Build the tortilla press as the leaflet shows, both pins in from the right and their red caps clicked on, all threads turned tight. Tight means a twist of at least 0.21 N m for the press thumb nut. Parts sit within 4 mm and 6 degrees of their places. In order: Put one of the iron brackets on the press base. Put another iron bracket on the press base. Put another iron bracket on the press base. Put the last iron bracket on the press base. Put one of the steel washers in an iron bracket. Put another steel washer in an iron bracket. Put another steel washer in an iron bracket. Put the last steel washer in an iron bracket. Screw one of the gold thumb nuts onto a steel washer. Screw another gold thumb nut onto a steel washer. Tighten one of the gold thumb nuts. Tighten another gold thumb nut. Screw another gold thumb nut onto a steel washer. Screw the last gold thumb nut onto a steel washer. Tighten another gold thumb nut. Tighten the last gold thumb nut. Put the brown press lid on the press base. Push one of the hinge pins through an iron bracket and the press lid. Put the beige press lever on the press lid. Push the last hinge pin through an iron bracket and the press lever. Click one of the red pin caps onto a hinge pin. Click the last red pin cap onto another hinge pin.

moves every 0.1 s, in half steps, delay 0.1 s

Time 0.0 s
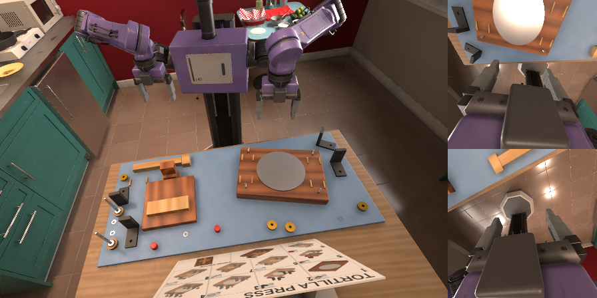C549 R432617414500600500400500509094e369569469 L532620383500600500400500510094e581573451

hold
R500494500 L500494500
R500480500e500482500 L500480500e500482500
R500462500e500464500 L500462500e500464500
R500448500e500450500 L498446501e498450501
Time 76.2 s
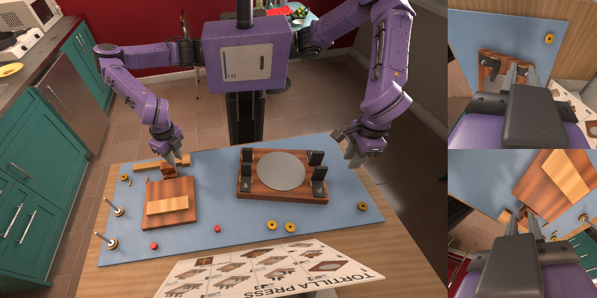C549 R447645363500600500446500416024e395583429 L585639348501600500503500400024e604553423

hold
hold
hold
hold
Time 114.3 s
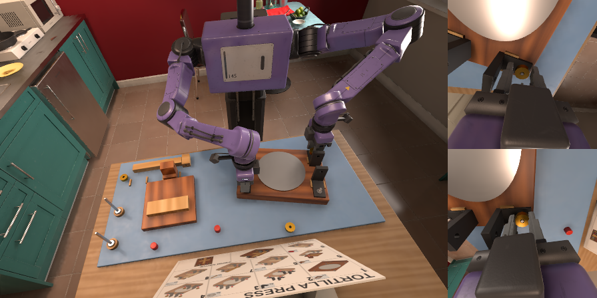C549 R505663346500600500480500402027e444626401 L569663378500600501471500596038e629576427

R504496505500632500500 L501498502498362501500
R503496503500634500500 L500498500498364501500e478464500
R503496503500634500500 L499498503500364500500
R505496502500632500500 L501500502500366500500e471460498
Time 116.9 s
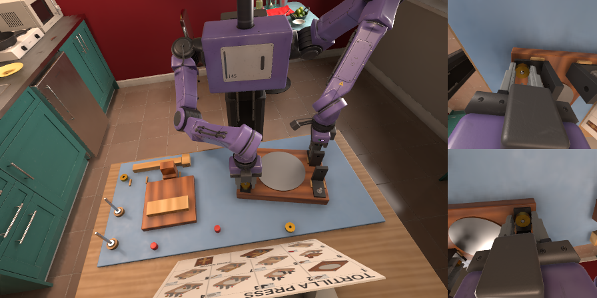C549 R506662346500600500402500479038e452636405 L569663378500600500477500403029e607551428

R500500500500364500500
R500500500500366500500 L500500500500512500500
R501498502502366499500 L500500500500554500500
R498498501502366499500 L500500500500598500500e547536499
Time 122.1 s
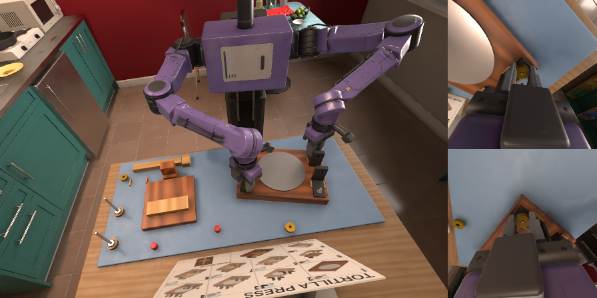C549 R505663346500600500433500574029e440604398 L570663378501600500586499551027e633583428

R500502500500594500500
R500502500500626500500
R500502500500632500500
R500502500500634500500e501528502
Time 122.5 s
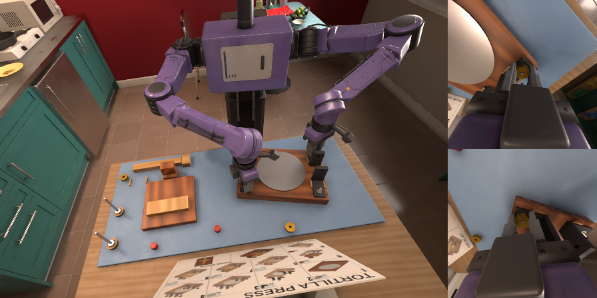C549 R505663346500600500485500599029e440606398 L570663378501600500586499551027e633583428

R500502500500634500500
R500502500500634500500
R500502500500634500500
R500502500500632500500
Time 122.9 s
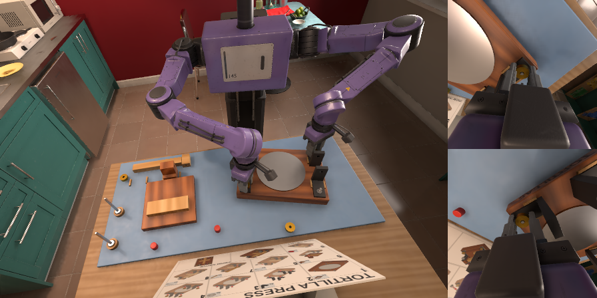C549 R505663346500600500565500576029e440610398 L570663378501600500586499551027e633583428

R500502500500632500500
R501502502500632500500e504532505
R501502502500632500500
R501502502500632500500
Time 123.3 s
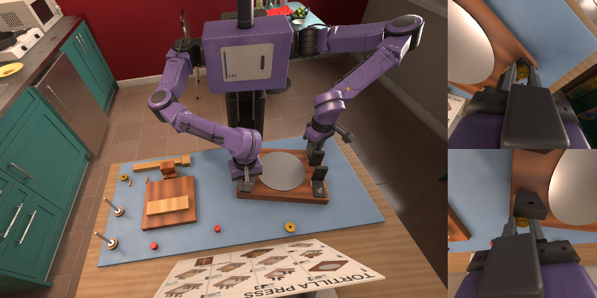C549 R505663346500600500600500500029e441615399 L570663378501600500586499551027e633583428

R501502502500628500500
R501502502500604500500
R503502501500578500500
R503502501500560500500
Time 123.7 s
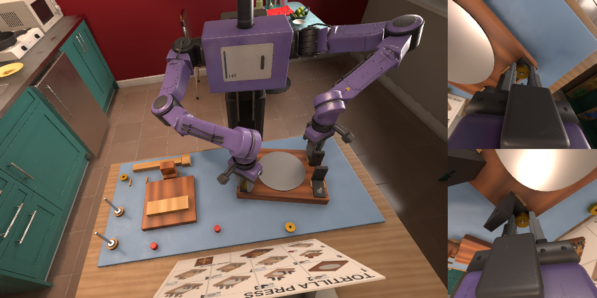C549 R505663346500600500573500431029e442619400 L570663378501600500586499551027e633583428

R503502501500554500500
R503502501500552500500
R503502501500552500500e508518503
R502502499500554500500
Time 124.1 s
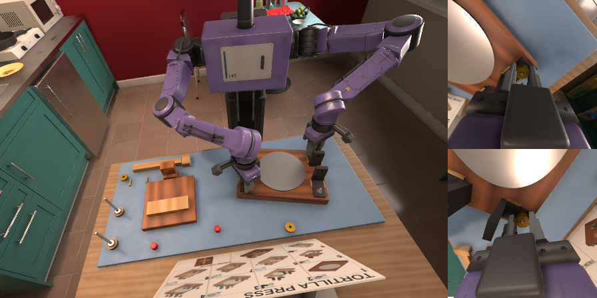C549 R505663346500600500544500410029e442621400 L570663378501600500586499551027e633583428

R502502499500554500500
R502502499500552500500
R502502499499552498500
R502502499499552498500
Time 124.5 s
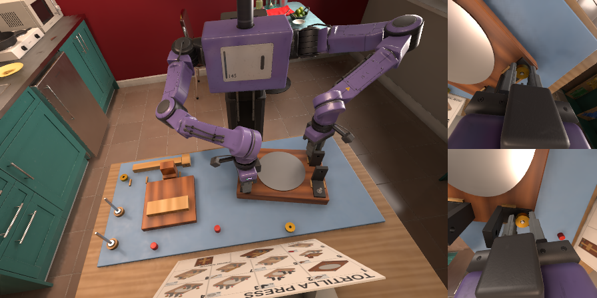C549 R505663346499600500510500401029e444624400 L570663378501600500586499551027e633583428

R502502499500554500500
R502502499500554500500
R502502499500552500500
R502502499499552498500
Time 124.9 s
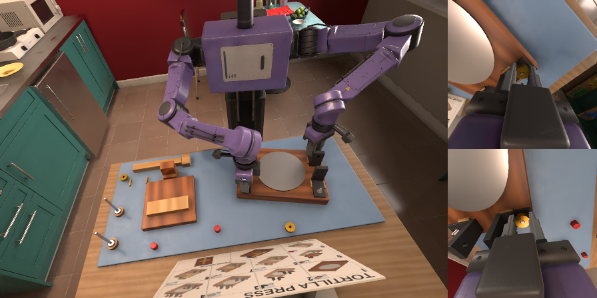C549 R505663346499600500475500403029e445626401 L570663378501600499586499551027e633583428

R502502499499552498500
R502502499500554500500
R500502500500552500500
R500502500500540500500
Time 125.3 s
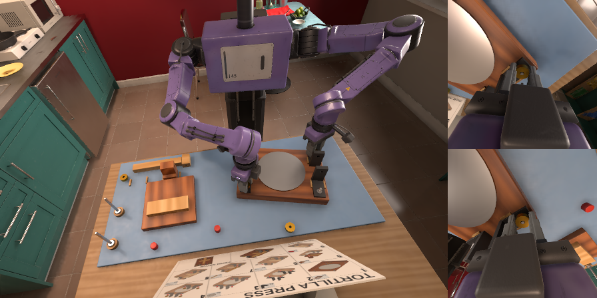C549 R505663346500600500444500417027e446628402 L570663378501600499586499551027e633583428

R500502500500528500500
R501502502500520500500
R500500500500492500500
hold
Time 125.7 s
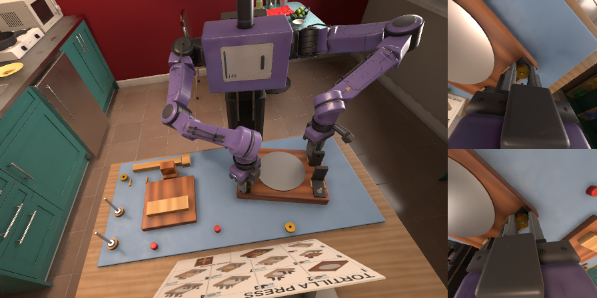C549 R505663346500600500430500428027e446628402 L570663378501600499586499551027e633583428

hold
hold
hold
R500500500500512500500 L500500500500514500500
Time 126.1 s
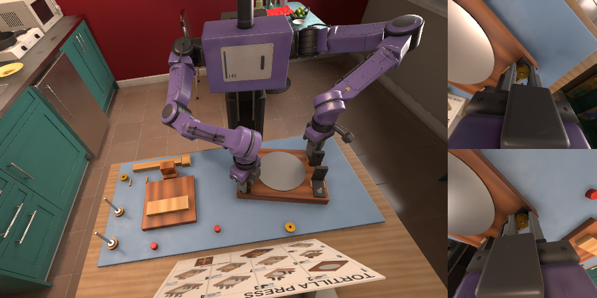C549 R505663346500600500435500424027e446628402 L570663378501600500586499551027e633583428

R500500500500524500500 L500500500500524500500
R500500500500524500500 L500500500500524500500
hold
hold
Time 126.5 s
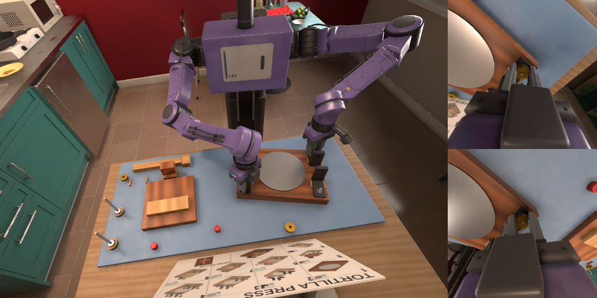C549 R505663346500600500427500431027e446628402 L570663378501600499591500541027e633584428

hold
R500500500500502500511 L500500500500502500511
hold
hold
hold
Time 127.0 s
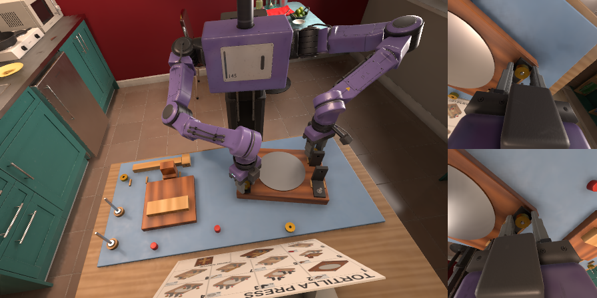C549 R505663346500600500427500432038e446629402 L570663378501600499592500540038e633584428

hold
hold
R501468502 L498470501
R498440501500498500500 L498438501500500500506
R492424501500484500500 L498410501
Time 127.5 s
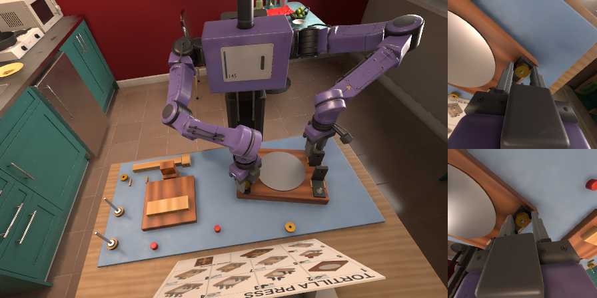C549 R506658346500600500427500432038e446625401 L569658378501600499592500540044e633582429

R479434506500468500500 L498406501500496500500
R446456510500442500500 L491424488499472503500e495472508
R411478515500420500500 L483450472500444506500e485476493
R379498519500406500500 L471474447500420511500
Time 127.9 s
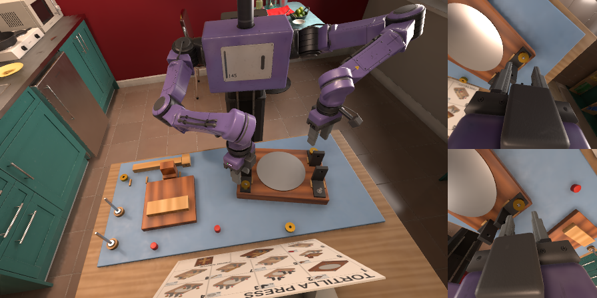C549 R500649347500600499446499416038e441620400 L569644377499600499587501549044e633577431

R363506523502404499500 L459484428498410511500
R356510525503408501500 L452492413498404511500
R356512527503410501500 L449496406498404511500e434474446
R358512527501412502500 L449502400496404512500
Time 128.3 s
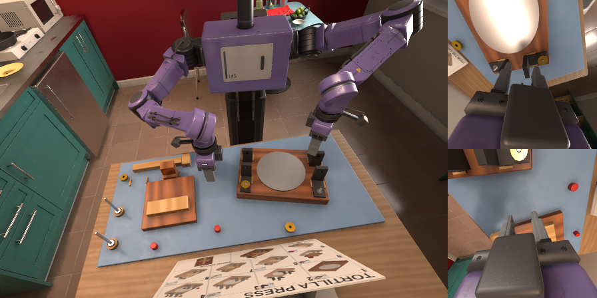C549 R474650351500600499504499400038e419617406 L561641364494600496545506589044e625571425

R358514527500414500500 L449508395496404512500
R358514527500416500500 L448514393496404512500
R356516527503416501500e424484581 L448518393496404512500e415502447
R358518527501416502500 L450524397494404513500
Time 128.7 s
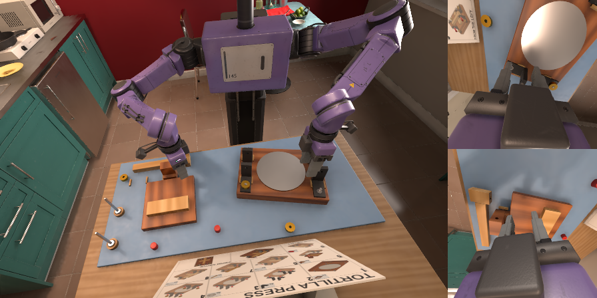C549 R444653357500600500562499422038e396613424 L550643342491599489476508597044e606568412

R359518524501416502500 L452530398494404513500
R362518525500414500500 L456538403494404513500
R359518524500414500500 L459546409496404512500
R360520526500410500500 L465558421496404512500
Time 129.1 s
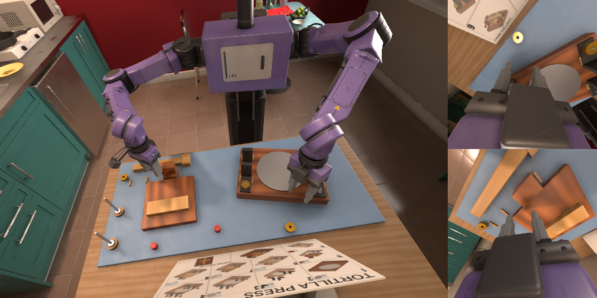C549 R418656361500600500594500466038e386609439 L542650324492598482423506564044e587573403

R362522525501408502500 L471564436496408512500e420554471
R370524524501406502500 L483564455495422510500e443550479
R384526521501406502500 L492558473497440508500e463542486
R416524515500420500500 L499544487497464503500
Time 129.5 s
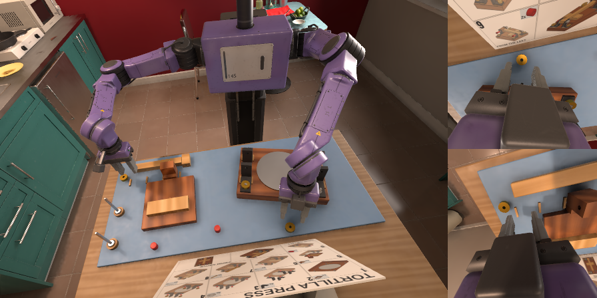C549 R393661366500600500597500526038e383606449 L537661314497597477401501517044e575582398

R450522510500438500500 L502530493
R480520503500464500500 L503516497
R494520502
hold
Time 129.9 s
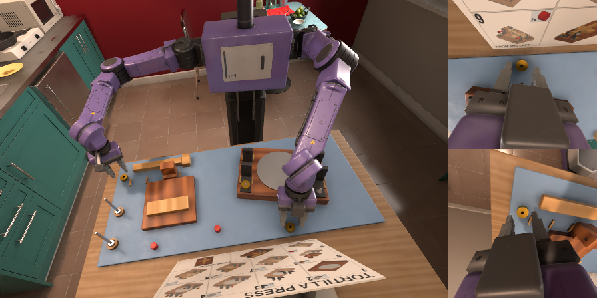C549 R386665367500600500585500552038e382606451 L537665313498597476400500510044e574585398

hold
R500500500
hold
L500500500
R502508499 L499508498
R502520499498500501500 L499520496
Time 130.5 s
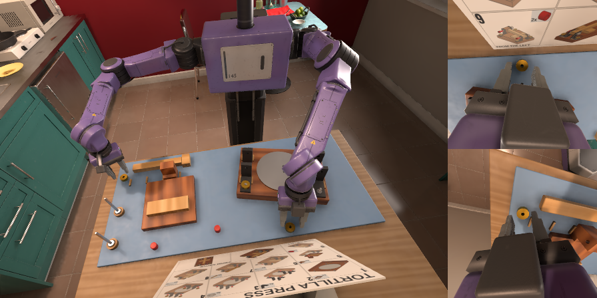C549 R387666367500600500585500552038e382606451 L538665313498597476401500510044e573585398

R501532497 L498532494
R501540497 L497540493499502503500
R501536497 L499534492
R502526499 L500524494
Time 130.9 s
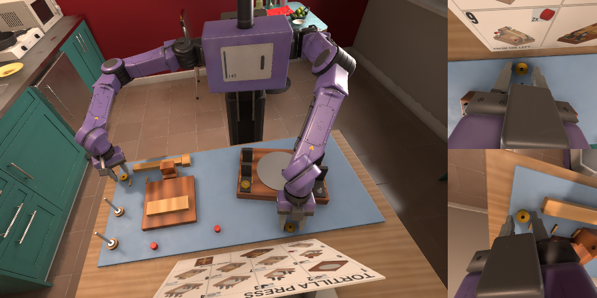C549 R387672367500600500585500552038e382608450 L537671312497597476401500511044e572590397

R503512501 L501512497
hold
hold
hold
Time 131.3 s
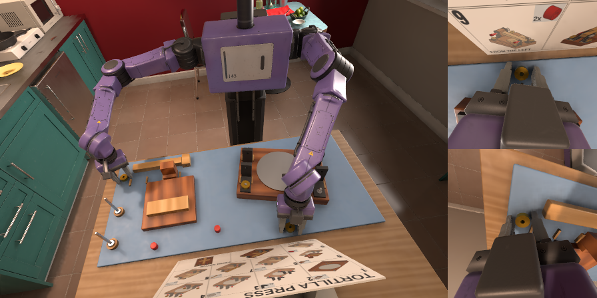C549 R387674367500600500585500552038e382608450 L537673311497597476401499511044e572591397

R500498500500500500462 L500500500500500500460
L500500500500500500460
L500498500500500500468
hold
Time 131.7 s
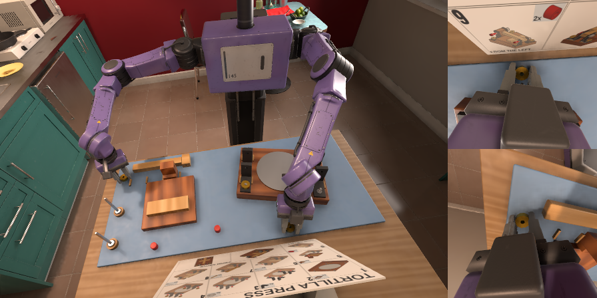C549 R387674367500600500585500552027e382608450 L537673311497597476401499511029e572591397

hold
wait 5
R502472499500496500500 L505482502500488500500
R507444502500488500500 L512462508500472500500
R532426505500460500500 L529444525500446500500
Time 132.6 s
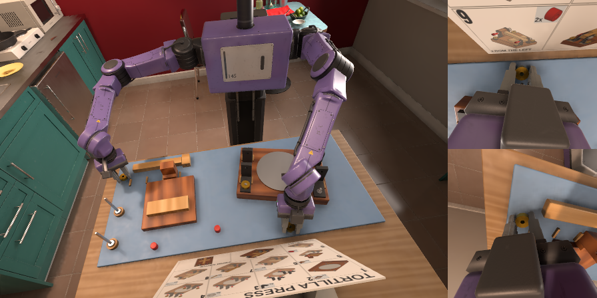C549 R387670366500600499584500554027e382607451 L538670312498597475400499503029e572588397

R560428511500432500500 L549442545502426499500
R594440515500414500500 L568442560502412499500
R617452520500410500500e503500492 L577446567502408499500e512408538
R632464520500414500500 L581450572502406499500e510414543
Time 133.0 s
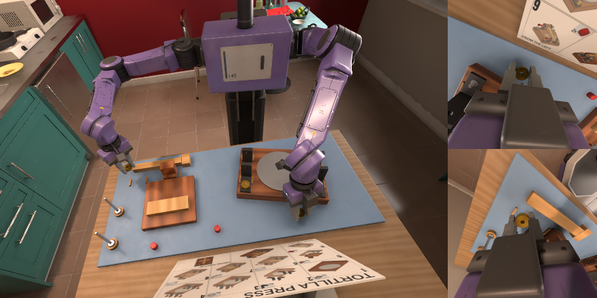C549 R402658369500600499548501588027e382605451 L549660321511597478412499453029e574571403

R636472521502418499500 L582456574502406499500e506424545
R636478521502420499500 L577466571502408499500e499438541
R637482522502422499500 L568476566502414499500e494452534
R637486522500424500500 L548490548502430499500e491474521
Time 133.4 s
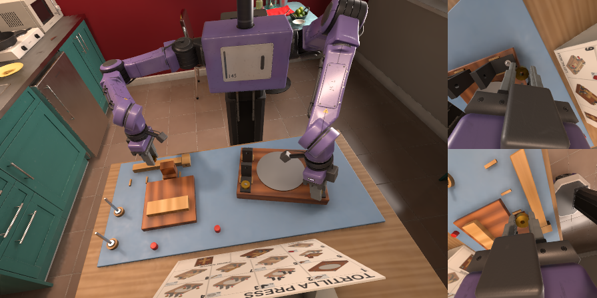C549 R425654372500600499503501600027e383606447 L561653333520597486447499415029e575560409

R638488520500426500500 L529504530502448499500e488492507
R638490520502426499500 L513514512502470499500e490504497
R638492520501426497500 L506518504e493506494
R636496521501426497500 L500512500e499504496
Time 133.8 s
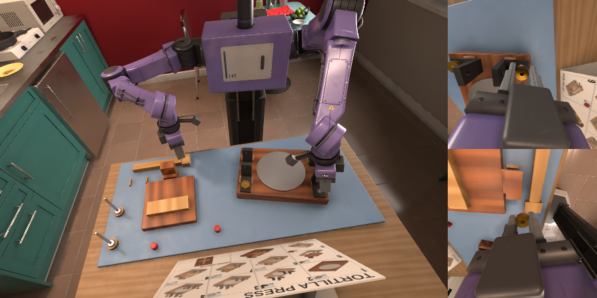C549 R454651377500600500450500587027e391607431 L567655338523597494475500403029e573558411

R637496522499424498500 Le499502498
R637498522500424500500
R639498522499422498500
R638502520499420498500
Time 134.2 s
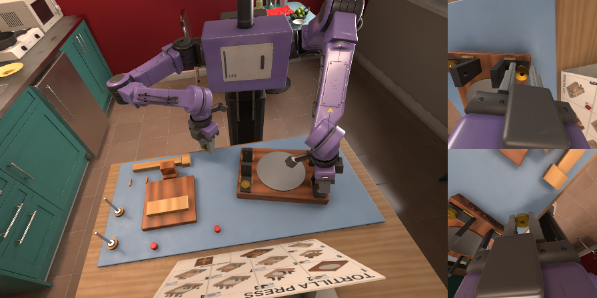C549 R476651380500600500418500558027e400607419 L567655338523597494475500403029e572558411

R636504521499418498500
R630508521500414500500e602496437
R619510519499414498500
R586514512501426497500
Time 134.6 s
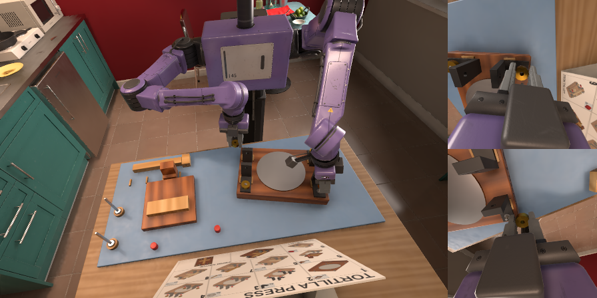C549 R504652385499600500400499499027e422605403 L567655338523597494475500403029e572558410

R550514507501444497500
R520516503499470498500
R504516500499488498500
R500512500
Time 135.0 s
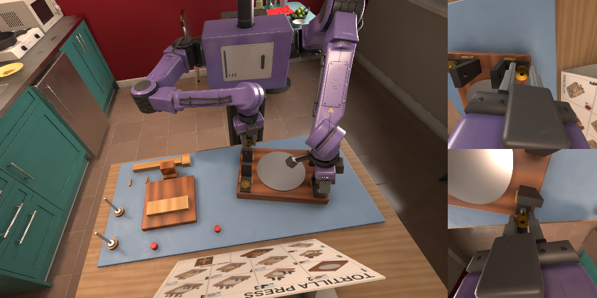C549 R511655386501600500403501474027e428604401 L567655338523597494475500403029e572558410

hold
hold
R500500500
hold
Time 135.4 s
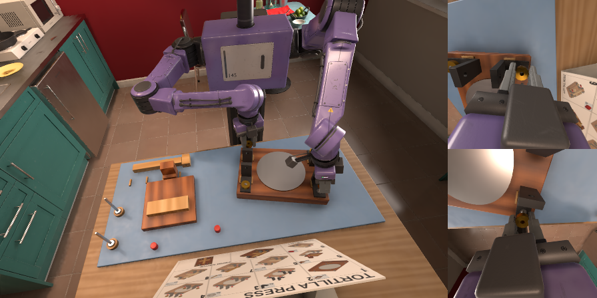C549 R511656386501600500403501474027e428605401 L567655338523597494475500403029e572558410

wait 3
R500500500
hold
R498500501
hold
hold
R500502500 L501502502
R498506501 L500506500497500499500
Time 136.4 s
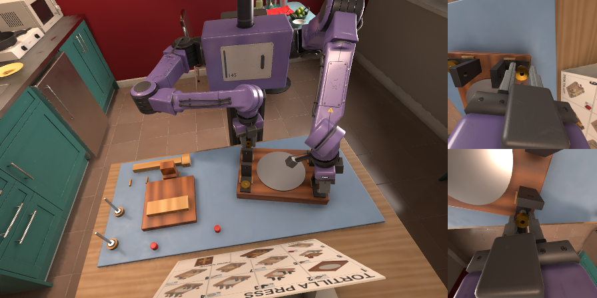C549 R510656386501600500403501474027e427605401 L567655338523597494475500403029e572558410

R499508503 L498508501
R497510503 L498510501
R498510501 L498510501
R498510501501500502500 L498512501
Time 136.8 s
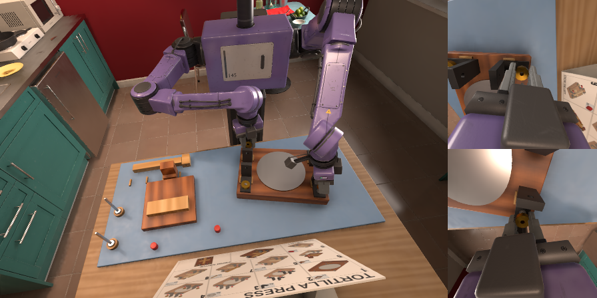C549 R510658386501600500403501474027e427606401 L566657338524597493475499403029e572558410

R500510500 L498512501
R500512500 L500512500
R500514500 L500512500
R500514500 L500512500
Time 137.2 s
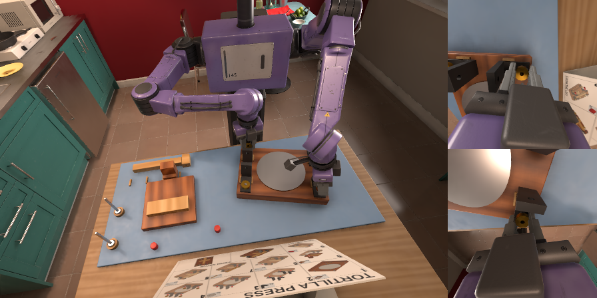C549 R510660386500600501403500474027e427607401 L566660338524597493475499403029e571559409

R498510501 L498510501
hold
R498502501 L501502502
hold
hold
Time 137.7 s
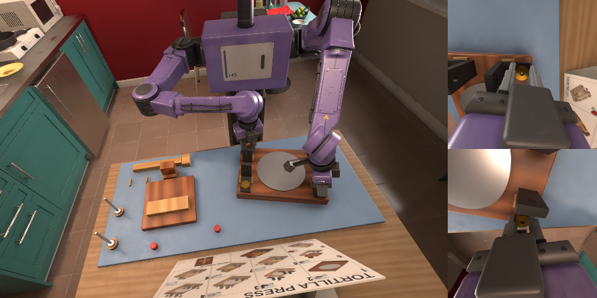C549 R510662386500600500403500474027e427607401 L566661338524597493475499403029e571560409

L500500500
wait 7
R498500501500548500500 L500500500500500500510
R501500502501596502500 L498500501501500504500
R501500502501630502500e503536503 L494504502507500525500
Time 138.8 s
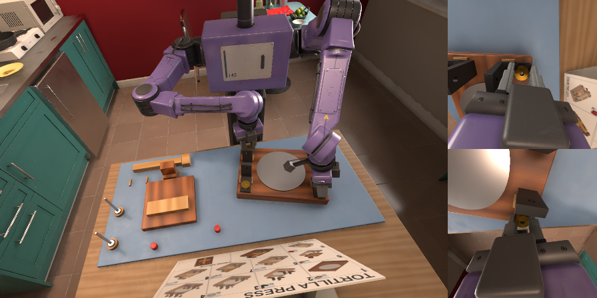C549 R510662386500600500400500491027e428609401 L566661338524597493475499403039e571560409

R499500503501634502500 L489504504512500547500
R499500503501634502500 L494504502510500543500
R499500503501634502500e505542507
R499500503501634502500 L496500501502500506500
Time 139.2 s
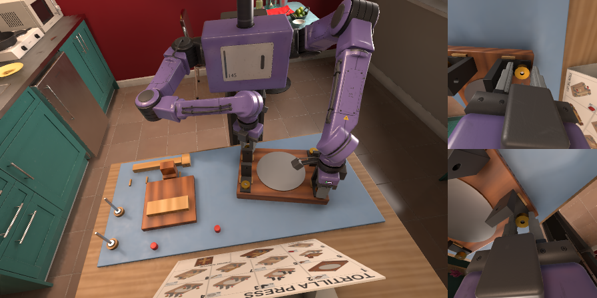C549 R510662386500600500428500570027e428616402 L565662338501600499475499403039e584562408

R499500503501636502500 L496498501
R499500503501636502500e510542509
R499500503501636502500
R499500503501634502500
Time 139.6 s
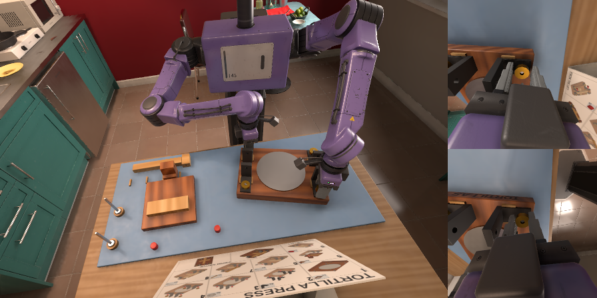C549 R510662386500600500508500600027e430624404 L565662339500600500475500403039e584562408

R499500503500634500500
R499500503500634500500e514544514
R499500503500634500500
R499500503500634500500
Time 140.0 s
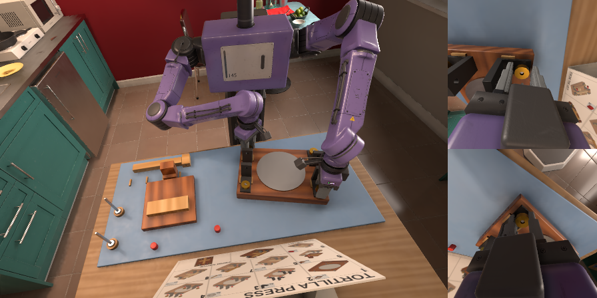C549 R510662386500600500581500558027e432632406 L565662338500600500475500403039e584562408

R499500503500634500500e509520507
R500500504502636499500e503508503
R500500504501636502500e500500500
R500500504501634502500e503504501
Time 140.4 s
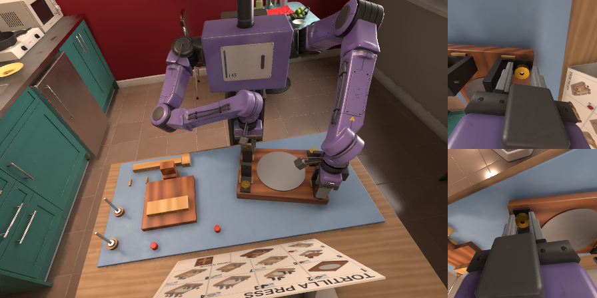C549 R510662385500600500597500474027e434634407 L565662339500600500475500403039e584562408

R500500504501634502500e500502500
R500500504501634502500e502502499
R500500504501634502500e502500499
R501500502501634502500e500498500
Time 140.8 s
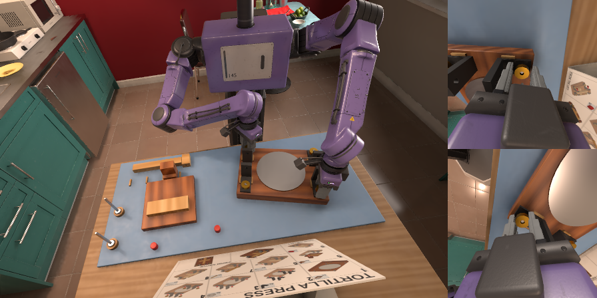C549 R510662386500600500542500409027e434635407 L565662338500600500475500403039e584563408

R501500502503634501500e500498500
R501500502501634502500
R501500502501634502500 L500500500500500500461
R501500502500636500500
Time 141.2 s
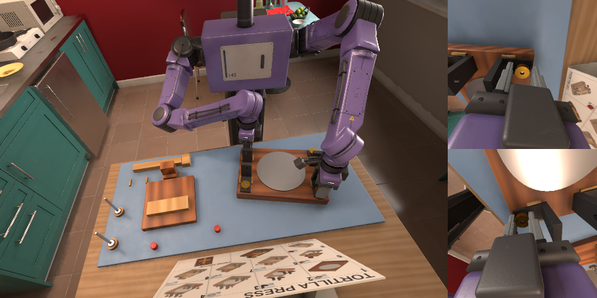C549 R510662386500600500458500409027e435637408 L565662339500600500475500403039e584562408

R501500502500628500500
R501500502500586500500
R501500502500540500500
hold
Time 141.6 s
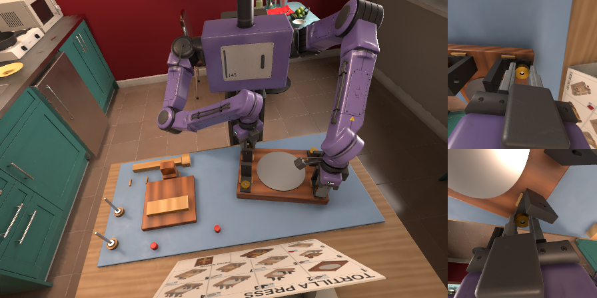C549 R510662386500600500410500457027e437640410 L565662339500600500475500403029e584562408

hold
hold
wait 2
R501500502500500500511 L501500502500548500500
R501500502500492500500 L499500503500594500500
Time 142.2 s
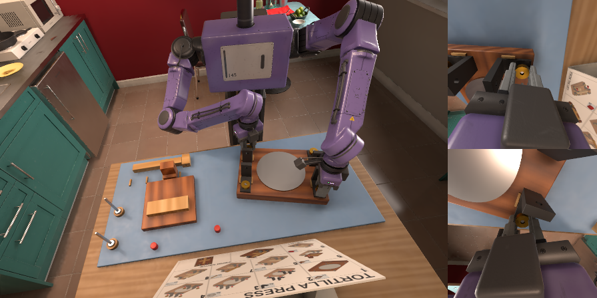C549 R510662386500600500409500459027e437640410 L565662339500600500474500403029e585563408

R500500500500452500500 L499500503500626500500e551522498
R500500500500406500500 L499500503500630500500
R498500501502374499500 L499500503500632500500
R498498501501366497500 L499500503500632500500
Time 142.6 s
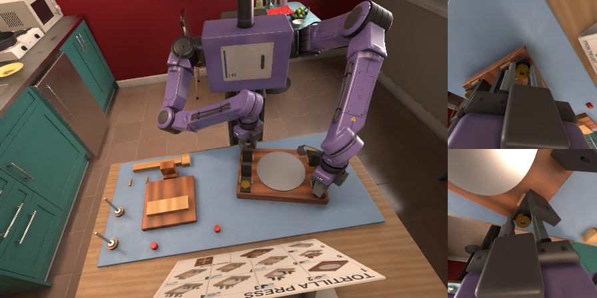C549 R510662386499600500431500428038e435637408 L565662339500600499413500450029e593566407

R498498501501366497500 L499500503502632499500e544534496
R500500500499368498500 L499500503502630499500
R501500502500368500500 L499500503502630499500
R501498502500366500500 L501500502500632500500
